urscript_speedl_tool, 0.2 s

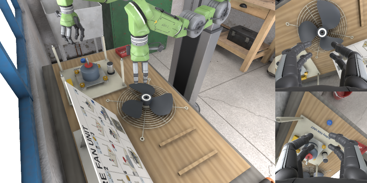R -336 440 858, -3 100 3, 45 -2 89, 40, tips 18 -28 147, 18 28 147, -18 28 147, -18 -28 146. L 13 445 560, 3 100 -2, 5 -2 -100, 51, tips 18 34 147, 18 -34 147, -18 -34 147, -18 34 147. Base. Camera 630, 0 69 72, 100 -1 0

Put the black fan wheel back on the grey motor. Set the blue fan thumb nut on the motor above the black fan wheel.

speedl(in_tool([0.017, 0.010, 0.005, 0.01, -0.01, 0.00]), a=5) # right
rq_move(174) # right
set_thumb([0.000, 0.000, 0.000]) # right
set_index([0.000, 0.000, 0.000]) # right
set_middle([0.000, 0.000, 0.000]) # right
set_ring([0.000, 0.000, 0.000]) # right
speedl(in_tool([-0.010, -0.017, -0.005, -0.01, 0.01, 0.00]), a=5) # left
rq_move(151) # left
set_thumb([0.000, 0.000, 0.000]) # left
set_index([0.000, 0.000, 0.000]) # left
set_middle([0.000, 0.000, 0.000]) # left
set_ring([0.000, 0.000, 0.000]) # left
set_base([-0.013, -0.166, 0.00])
